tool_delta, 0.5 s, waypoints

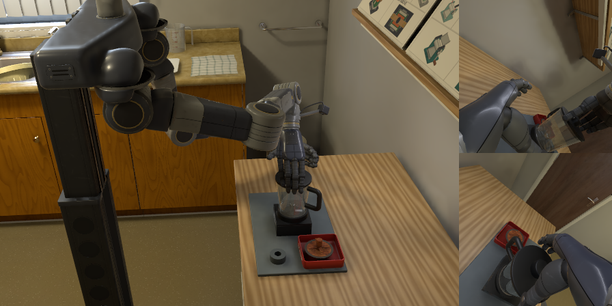R 160 748 1147, 0 100 0, 2 0 -100, 96, tips 15 -20 118, 21 114 120, 3 111 123, -13 108 120, -28 107 100. L 170 778 1302, -8 -1 -100, -100 0 8, 96, tips 15 25 116, 21 -119 116, 4 -119 117, -13 -120 114, -28 -116 93. Base. Camera 929, -2 50 87, 100 4 0

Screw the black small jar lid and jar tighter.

R499502496500500393500t500495497i500504496m501508495r501511494l500508494 L500501500t500500500i500500500m500500500r500500500l500500500 B500500500
